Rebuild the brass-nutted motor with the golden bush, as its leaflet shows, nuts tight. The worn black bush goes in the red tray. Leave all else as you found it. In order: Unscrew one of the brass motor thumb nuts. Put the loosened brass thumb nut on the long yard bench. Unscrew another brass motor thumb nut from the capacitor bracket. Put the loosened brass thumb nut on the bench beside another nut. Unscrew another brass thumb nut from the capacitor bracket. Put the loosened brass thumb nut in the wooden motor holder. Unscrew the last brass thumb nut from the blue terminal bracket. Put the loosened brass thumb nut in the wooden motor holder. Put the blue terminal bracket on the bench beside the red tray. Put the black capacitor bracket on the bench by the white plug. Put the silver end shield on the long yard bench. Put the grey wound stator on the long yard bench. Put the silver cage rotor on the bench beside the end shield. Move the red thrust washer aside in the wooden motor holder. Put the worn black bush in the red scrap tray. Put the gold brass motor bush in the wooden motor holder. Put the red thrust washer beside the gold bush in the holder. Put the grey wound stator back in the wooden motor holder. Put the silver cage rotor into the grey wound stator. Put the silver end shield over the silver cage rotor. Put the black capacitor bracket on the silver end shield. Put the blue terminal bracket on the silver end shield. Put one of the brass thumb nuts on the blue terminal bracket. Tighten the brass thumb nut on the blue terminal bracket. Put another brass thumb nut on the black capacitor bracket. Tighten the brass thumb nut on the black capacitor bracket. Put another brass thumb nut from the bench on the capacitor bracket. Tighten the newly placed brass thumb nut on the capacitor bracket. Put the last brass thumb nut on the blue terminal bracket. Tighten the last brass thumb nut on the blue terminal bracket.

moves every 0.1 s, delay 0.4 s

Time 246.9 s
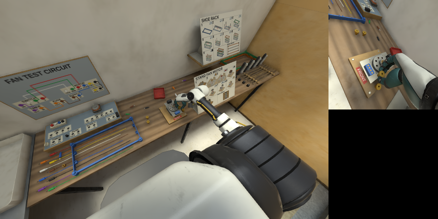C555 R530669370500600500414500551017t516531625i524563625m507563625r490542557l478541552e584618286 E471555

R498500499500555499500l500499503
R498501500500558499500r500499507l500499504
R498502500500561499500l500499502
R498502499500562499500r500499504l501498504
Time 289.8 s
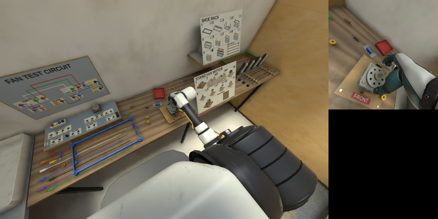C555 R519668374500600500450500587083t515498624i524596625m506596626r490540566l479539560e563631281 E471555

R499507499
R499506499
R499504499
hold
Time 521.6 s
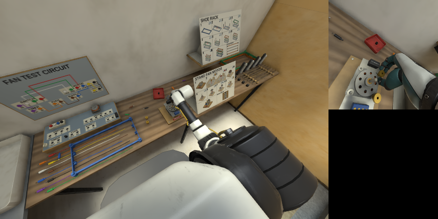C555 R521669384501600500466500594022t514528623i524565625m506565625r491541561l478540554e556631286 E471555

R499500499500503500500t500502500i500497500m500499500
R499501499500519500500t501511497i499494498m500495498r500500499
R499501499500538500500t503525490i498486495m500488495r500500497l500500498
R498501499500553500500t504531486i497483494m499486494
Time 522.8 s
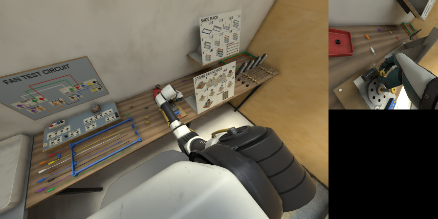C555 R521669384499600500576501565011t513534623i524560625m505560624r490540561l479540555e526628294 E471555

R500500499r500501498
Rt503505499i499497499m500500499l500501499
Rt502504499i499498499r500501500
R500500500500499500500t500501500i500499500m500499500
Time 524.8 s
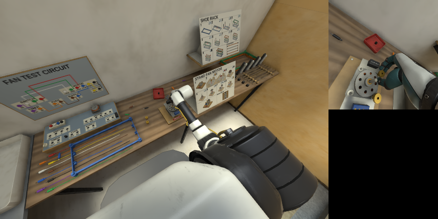C555 R521669384501600500467500594024t515528624i524566625m506566625r490541564l479539558e556631286 E471555

R499501500500508500500t500504500i500496500m500496500
R499501500500527500500t501508498i499497499m500497499r500500499l500500499
R499501499500545500500t502520493i498491497m500492496r500500498l500500498
R498500499500557499500t503529488i497487495m499487494r500500497l501500497
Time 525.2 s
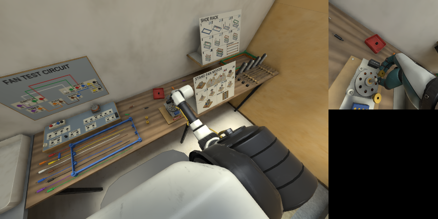C555 R521669384500600500466500594020t515529624i524565625m506565625r490540566l479539560e556631286 E471555

R498500500500563499500t503526489i498487495m499489495r500500497
R498500501500565499500i498486495m500489495r500500497l501501497
R499500501500566498500t504524491m500490496r500500497
R499500501500565498500t504522491i498488496m500491496r500500497l500500498
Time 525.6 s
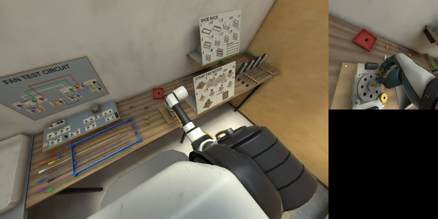C555 R521669384500600499518501598012t515534623i524562625m506561624r491540564l479539558e543633285 E471555

R500499501500562498500t504519493i498491497m500493497r500500497l500500498
R500499500500543498500t504514495i498494498m501495498l500500498
R500499499500520499500t504511497i498495499m501497499r499501498l500501498
Rt504509497i499496499m500497499l500501498
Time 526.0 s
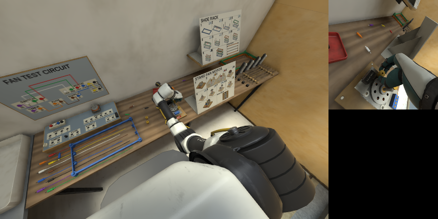C555 R521669384499600499581501558011t514534624i524561624m505560624r491540561l479540555e528630291 E471555

Rr500501499
Rt502505499i499497499m500499500r500501499l500501499
Rt501503500i499498500
R500500500500499500500t500501500i499500500m501500500r500500501l500500501
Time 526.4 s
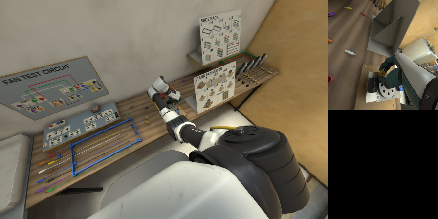C555 R521669384500600500599500512013t514533624i524562625m506561624r490540558l479540552e519620303 E471555

R500500500500487500500t500499500i500502500m500502500r500499501
R500501499500465500500t500497500i500504500m500504500
R500501498500446500500
R500501498500437500500i500501500
R500500498501435500500m500500499
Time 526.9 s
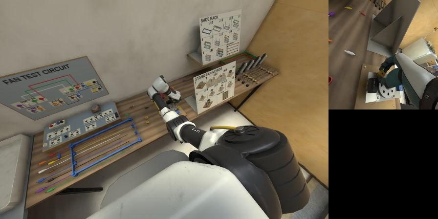C555 R521669384500600499599500514016t515532624i523563625m506562625r490541558l478541552e519620304 E471555

R501500499501434501500t500499500m500501500r500500503l500500502
R500500499500436501500r500500504
R500500499500440501500t500498500i500501500r500499504l501498504
R499500499501447501500r500500502
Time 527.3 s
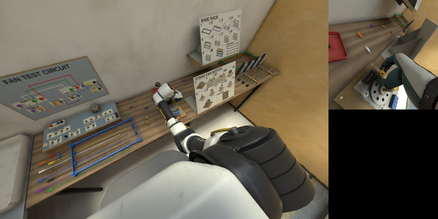C555 R521669384501600499556500583021t515529624i524566625m506565625r490540558l478541552e533632288 E471555

R499500499501466501500r500500502l500499504
Rr500500502
Rr500500502l500500502
Rr500500502l501500501
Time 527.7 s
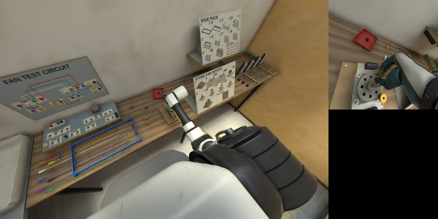C555 R521669384501600499487501599023t515528624i524566625m506566625r490540562l479540556e548633285 E471555

Rt500501500i500499500
Rt500505500i500495500m500496500
R500501499500501500500
R499501499500514500500t500501500i500499500m500501500
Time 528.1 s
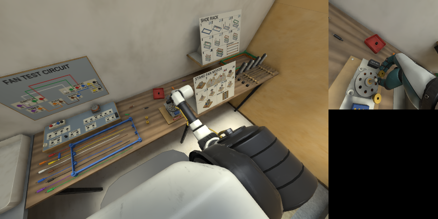C555 R521669384501600500467500594024t515527624i524566625m506566625r490540564l478539559e556631286 E471555

R499501499500535500500t502513496i499494498m500495498r500501499l500500499
R498501499500551500500t503524491i498489496m499490496r500500497l500500497
R498501500500559499500t503526489i498487495m499488495
R498500501500563499500t503527488i498485494m500488495r500500497
R499500501500566499500t504528487i498484494r500500497l501501498
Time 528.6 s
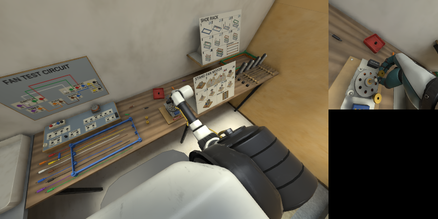C555 R521669384500600500473500596018t515531624i524563626m506564625r490540565l479539559e555631286 E471555

R499500501500565498500t504527488i497485495l501501498
R499500501500565498500t504524490i497487496m499490496r500500497l500501498
R500499500500556498500t504521492i497490497m499491497l500500498
R500499500500534499500t504516495i498492498m499494498r500501497l500500498
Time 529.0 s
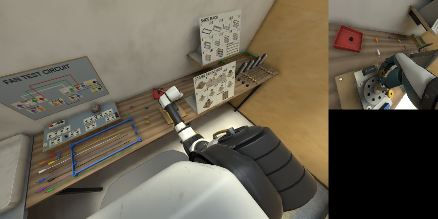C555 R521670384499600499547501589012t514535623i524562625m506561624r491540562l479539556e536632286 E471555

Rt504511497i498495499m500496499l500501498
Rt504507498i499496499m500498499r499501498l500501498
R501500499t504504499i499498499m501499500r499501499
Rt502502499i500499499m500501500
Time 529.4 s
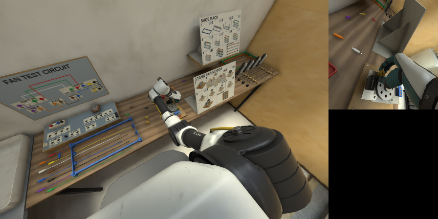C555 R521669384500600500597500524012t513535623i524561625m506561624r491540559l479540554e520623301 E471555

Rt500501500i500499500m500501500
R500500499500498500500t499501500i500501500r501500501l500500501
R500500499500479500500t500499500i500503500m500502500
R499501499500456500500t500497500i500504500m500504500
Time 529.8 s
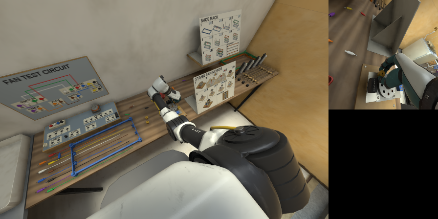C555 R521669384500600500599500513014t515533624i524562625m506562625r490541557l479541552e519620304 E471555

R500501498500441500500m500503500
R500501498500435500500m500501500
R500500498500434500500t500499500r499499502l500500501
R500500499501435500500l501498502
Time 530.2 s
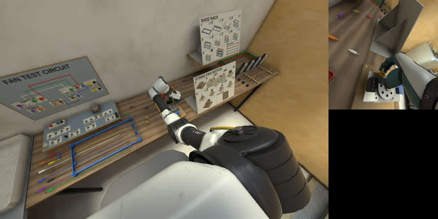C555 R521669384500600499592500539019t514530624i524565625m506564625r491541557l478541552e523625297 E471555

R500500499501438501500r500499504l501498503
R500500499501440501500m500501500r500500504l500499504
R499500499500454501500t501499500r500500504
R499500499500475501500r499501503l500500503
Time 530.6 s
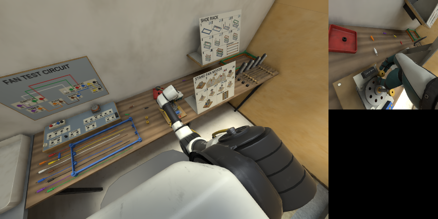C555 R521669384501600499538501592022t514528624i524566625m506566625r490541559l478541553e535632287 E471555

Rr500500502
Rr500500502
R499500500l500500501
Rt500505500i500495500m500496500
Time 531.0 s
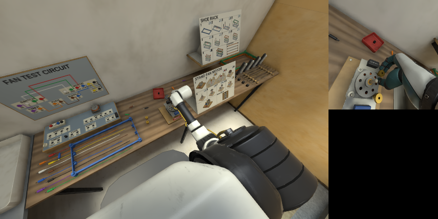C555 R521669384501600500469500595023t515528624i524566625m506566625r490540563l478540557e554631286 E471555

R499500500500501500500r500500501
R499501500500505500500
R499501499500523500500t501510497i499495498m500496498r500500499
R499501499500542500500t502518494i498491497m500493497r500500497l501500497
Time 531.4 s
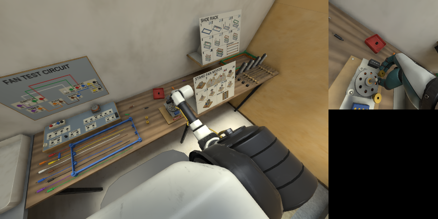C555 R521669384501600500466500594024t515527624i524566625m506566625r490540565l478539559e556631286 E471555

R499501499500556500500
R499501500500561499500t503518493i498490496m500493497r500500497
R499500500500564499500t503521492i498488496m500491497r500500497l501501498
R499500500500565498500l501501498
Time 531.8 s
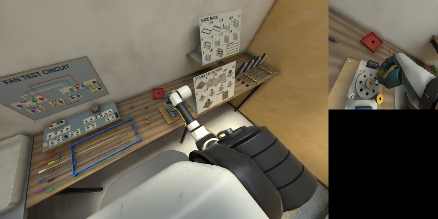C555 R521669384500600500485500599014t515533624i524562625m506562624r490540565l478539559e553632285 E471555

R499500501500566498500i498489496r500500497l500500498
R499500501500564498500t503519493i498490497m500493497r500500497l500500498
R500500500500547499500t503516494i498493497m500495497l500500498
R500500499500523499500t504513495i498494498m500496498r500501498l500501498
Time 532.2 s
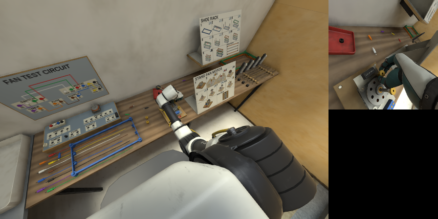C555 R521669384499600499563501578012t515534623i524561625m506561624r490540561l479540556e534632287 E471555

Rt504511496i499495498m500497498r500501498l500501498
Rt504513496i499494498m500496498
Rt503514495i499493498m500495498r499501499l500501499
Rt502511497i499495499m500496499
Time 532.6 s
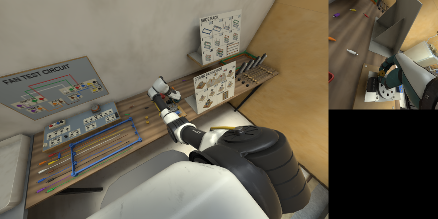C555 R521669384500600500599500515013t514534623i524561625m506561624r490540558l479540553e520621302 E471555

R500500500500499500500t500502500i500499500m500499500r500500501
R500500499500491500500t500498500i500502500m500502500l500499501
R500500499500470501500t500497500i500503500m500503500
R500501499500449501500
R500501498500438500500
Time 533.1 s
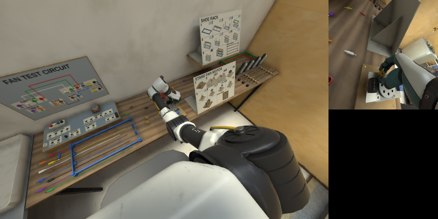C555 R521669384500600500599500513013t515533623i524561625m506561624r490541557l478542551e519620304 E471555

R500500498500435500500m500499500
R500500498501435500500m500499500r500500501l501500501
R500500499501436501500t500499500i500501500m500501500r500500502l500500502
R500500499501438501500t500498501m500502501l501498503
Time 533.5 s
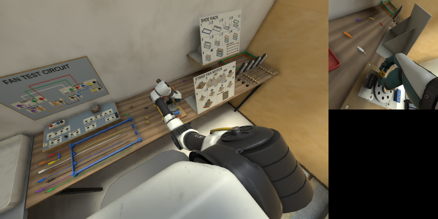C555 R521670384500600499583501556020t515529624i524564625m506564624r490541558l478541552e524626296 E471555

R499500500501443501500r500500502l501498503
R499500499501463501500i500501500r500500502l501498503
R499500499500483501500m500501500l500500502
Rr500500502l500500502
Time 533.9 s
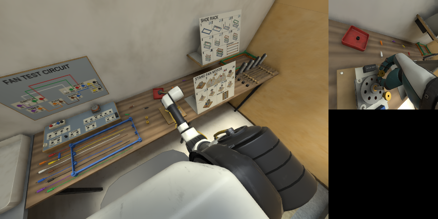C555 R521669384501600499510501600020t515529624i524565625m506564624r490541559l478541553e542633285 E471555

Rl500500502
Rr500500502
Rt500505500i500496500m500496500r500499504l500501502
R499501500500501500500
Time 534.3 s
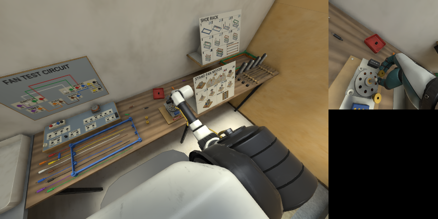C555 R521669384501600500466500594023t515527625i524566625m506566625r490541562l479539557e556631286 E471555

R499501500500511500500t500501500i499500500m500501500
R499501500500531500500t501510497i499496499m500496499r499500499l500500499
R499501499500548500500t502520493i498492497m499492496r500500497l500500497
R498500499500558499500t504529488i498485495m499486494r500500497
R498500500500563499500t505528488i498484495m499488495r500500497l501501497
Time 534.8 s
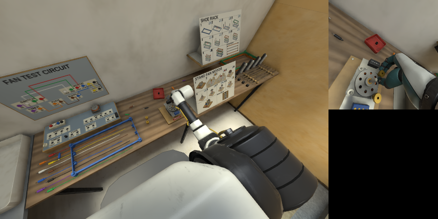C555 R521669384500600500467500594018t515531625i524563625m506564625r491540566l479539559e556631286 E471555

R498500501500565499500t504526489m500490496r500500497
R499500501500565498500t504525489i497487495r500500497l501501498
R499500501500566498500t504521491i497490496m500493497r500500497l500500498
R499499500500561498500t505516495i498493498m500496499r500500497l500500498
